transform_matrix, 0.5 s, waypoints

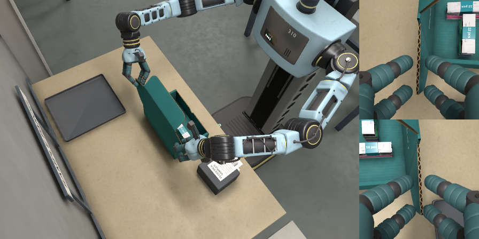R 636 -199 195, 21 53 -82, 98 -13 17, 10, tips 19 -13 131, 19 13 131, -19 11 132, -19 -12 131. L 646 126 196, 17 -54 -82, -98 -5 -17, 11, tips 19 14 131, 19 -14 131, -19 -15 131, -19 13 131. Base. Camera 923 434 1133, -31 -38 -87, -83 56 5
right matrix: 0.015 0.978 0.210 0.636 0.837 -0.128 0.533 -0.199 0.548 0.167 -0.820 0.195; gripper: 0.010; thumb: 0.019 -0.013 0.131; index: 0.019 0.013 0.131; middle: -0.019 0.011 0.132; ring: -0.019 -0.012 0.131
left matrix: -0.051 -0.984 0.170 0.646 -0.839 -0.050 -0.542 0.126 0.542 -0.171 -0.823 0.196; gripper: 0.011; thumb: 0.019 0.014 0.131; index: 0.019 -0.014 0.131; middle: -0.019 -0.015 0.131; ring: -0.019 0.013 0.131
base: 0.000 0.000 0.000

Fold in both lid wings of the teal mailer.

right matrix: 0.016 0.978 0.210 0.635 0.836 -0.128 0.533 -0.188 0.548 0.167 -0.819 0.179; gripper: 0.000; thumb: 0.019 -0.008 0.131; index: 0.019 0.008 0.131; middle: -0.019 0.005 0.131; ring: -0.019 -0.006 0.131
left matrix: -0.044 -0.984 0.175 0.645 -0.839 -0.058 -0.540 0.116 0.542 -0.171 -0.823 0.180; gripper: 0.000; thumb: 0.019 0.007 0.130; index: 0.019 -0.008 0.131; middle: -0.019 -0.007 0.131; ring: -0.019 0.008 0.130
